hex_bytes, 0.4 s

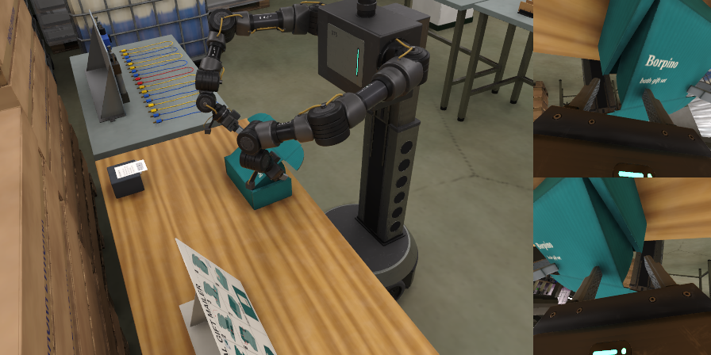R -139 976 1485, 69 71 -16, -16 37 92, 75. L -34 976 1278, 29 70 65, -63 -37 68, 76. Base. Camera 1117, -4 62 78, 100 7 0

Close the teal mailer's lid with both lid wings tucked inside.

7B281375930C9C295C50A7BC7F4759D059DD67C4FB800800800
